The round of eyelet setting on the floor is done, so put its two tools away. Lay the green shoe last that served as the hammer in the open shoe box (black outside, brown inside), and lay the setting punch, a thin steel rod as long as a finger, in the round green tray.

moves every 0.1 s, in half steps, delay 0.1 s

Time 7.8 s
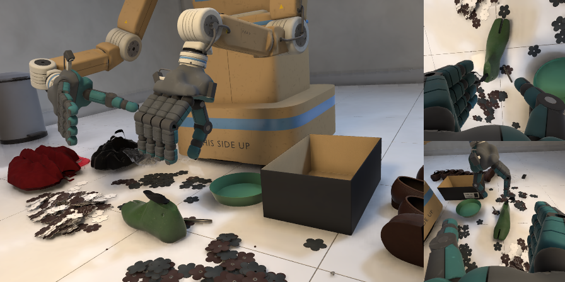C515 R427529468574543448441504419157t500404681i543593684m514593684r486593684l457593684e425483569 L474547430471594484562531572083t500557680i543448683m514448683r486448683l457448683e555493498

L428520505483512479500t500501500i500498500m500498500r500498500l500498500
L444516510484510485500
L462512510489508490500t500501500
L483506505
L496502501498502500500
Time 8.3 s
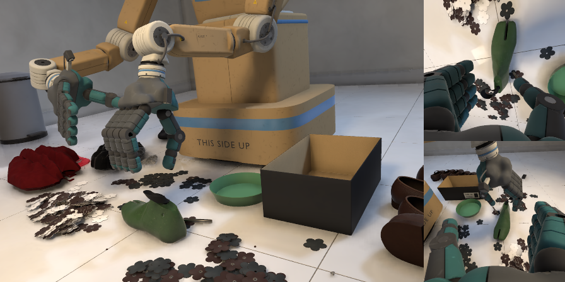C515 R427529468574543448441504419157t500404681i543593684m514593684r486593684l457593684e425483569 L459551431484596475573528563083t500556680i543447683m514447683r486447683l457447683e534488501

hold
hold
hold
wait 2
L504496501
hold
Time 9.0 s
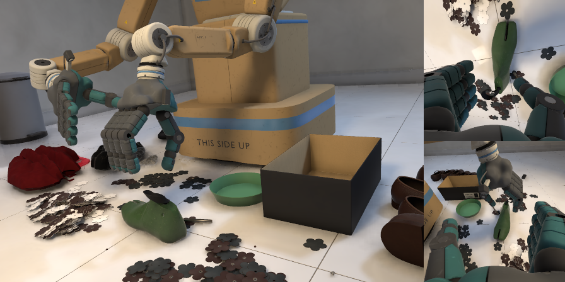C515 R427529468574543448441504419157t500404681i543593684m514593684r486593684l457593684e425483569 L459552431484595474573529562083t500556680i543447683m514447683r486447683l457447683e533488501

L502496500
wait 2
L498516500
L494540499
L492564499
L492576499500500502500
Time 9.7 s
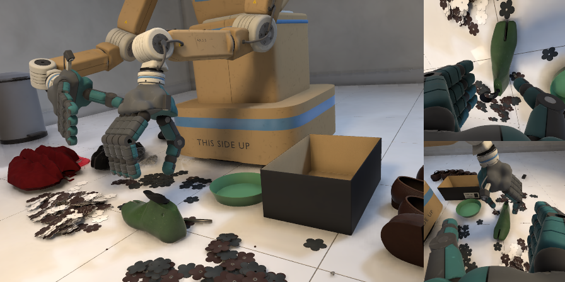C515 R427529468574543448441504419157t500404681i543593684m514593684r486593684l457593684e425483569 L459556431484595475573529562083t500556680i543447683m514447683r486447683l457447683e533488500

L494580497
L496574497
L496556497
L500540500
L500528498
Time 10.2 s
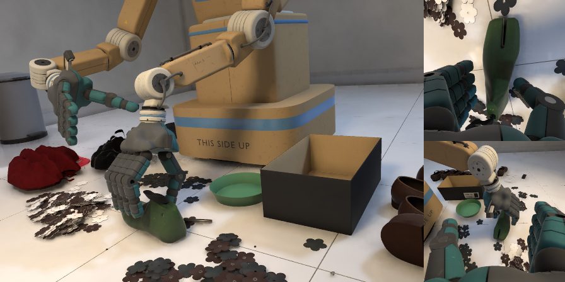C515 R427529468574543448441504419157t500404681i543593684m514593684r486593684l457593684e425483569 L457577430484595475573528562083t500556680i543447683m514447683r486447683l457447683e530486493

L500522498
L500512500
hold
hold
hold
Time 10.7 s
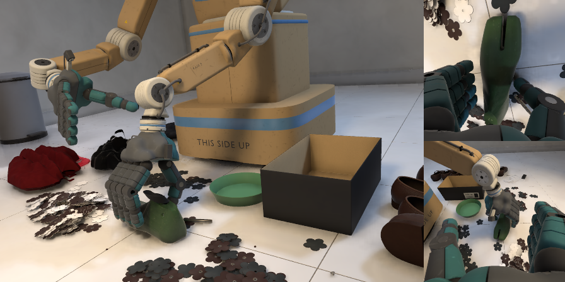C515 R427529468574543448441504419157t500404681i543593684m514593684r486593684l457593684e425483569 L456581429485596476573527562083t500556680i543447683m514447683r486447683l457447683e528484489

L504506503
L504502503t500501501
hold
hold
hold
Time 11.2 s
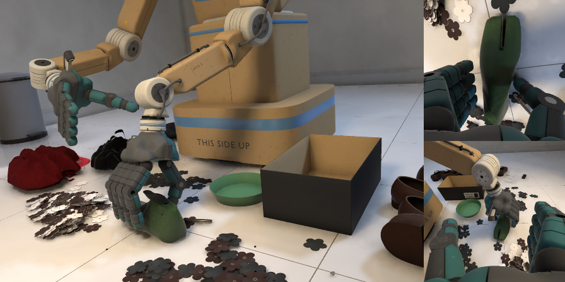C515 R427529468574543448441504419157t500404681i543593684m514593684r486593684l457593684e425483569 L456581430485596476573527562083t500556680i543447683m514447683r486447683l457447683e529484490

Lt500501501
Lt500497501i500503500m500503500r500503500l500503500
Lt500495500i500505500m500505500r500505500l500505500
hold
Lt500495500i500505500m500505500r500505500l500505500
L500502500t500495500i500505500m500505500r500505500l500505500
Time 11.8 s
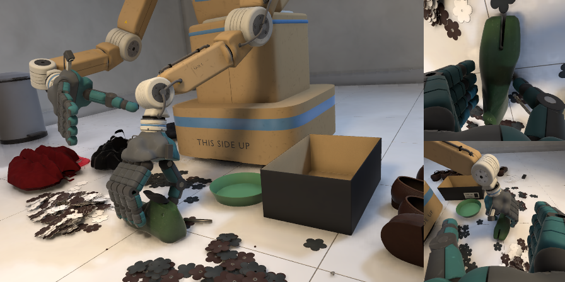C515 R427529468574543448441504419157t500404681i543593684m514593684r486593684l457593684e425483569 L457581430485596476573527563077t500554680i543451683m514451683r486451683l457451683e529484490

Lt500495500i500505500m500505500r500505500l500505500
Li500505500m500505500r500505500l500505500
Lt500495500i500505500m500505500r500505500l500505500
Li500505500m500505500r500505500l500505500
Lt500495500i500505500m500505500r500505500l500505500
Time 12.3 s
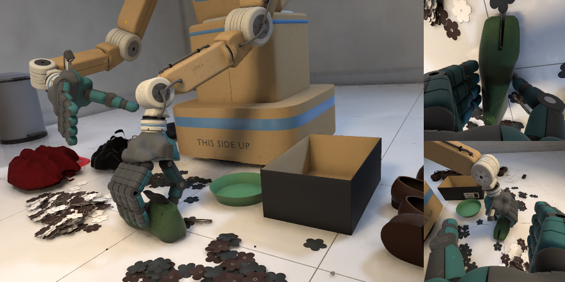C515 R427529468574543448441504419157t500404681i543593684m514593684r486593684l457593684e425483569 L457581430485596476573527563070t500553680i543458683m514458683r486458683l457458683e529484490

Lt500499500i500505500m500505500r500505500l500505500
Lt500499501i500505500m500499500r500505500l500505500
Li500505500r500505500l500505500
Li500505500r500505500l500505500
Lt500499500i500505500r500505500l500505500
Li500505500r500505500l500505500
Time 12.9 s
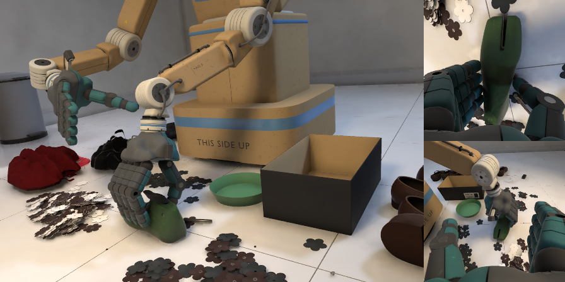C515 R427529468574543448441504419157t500404681i543593684m514593684r486593684l457593684e425483569 L456581430484596476573528562066t500554680i543463684m514463684r486463684l457463684e529484490

Li500505500r500501500l500505500
Lt500499500i500505500l500505500
Ll500505500
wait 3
Lt500497501i500501500m500501500r500501500l500501500
Lt500491500i500504499m500504499r500504499l500504499
Lt500484499i500507499m500507499r500507499l500507499
Lt500479497i500509498m500509498r500509498l500509498
hold
Lt500480497i500509498m500509498r500509498l500509498
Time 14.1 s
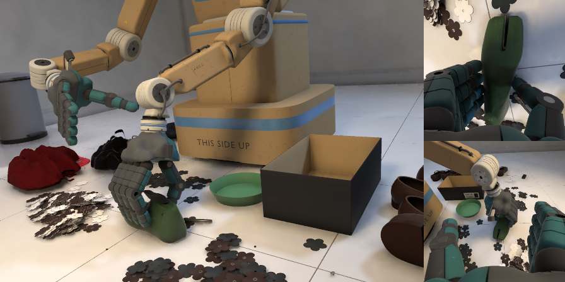C515 R427529468574543448441504419157t500404681i543593684m514593684r486593684l457593684e425483569 L456581430484596475573528562060t500551680i543465683m514465683r486465683l457465683e529484490

hold
hold
L502492500
L504480501
L506452501
L508424501
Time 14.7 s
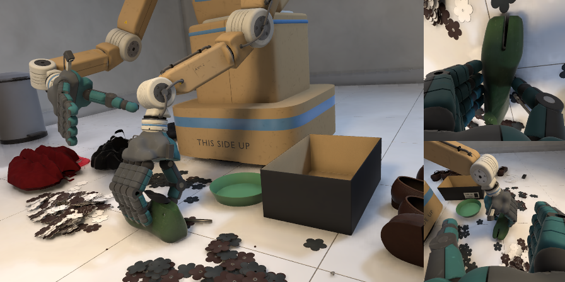C515 R427529468574543448441504419157t500404681i543593684m514593684r486593684l457593684e425483569 L457580430484595475573529562059t500551680i543466683m514466683r486466683l457466683e530485492

L514404502498504502500
L524394504500510500500
L536394505500522498500
L550404506500532498500
L568420508500534498500
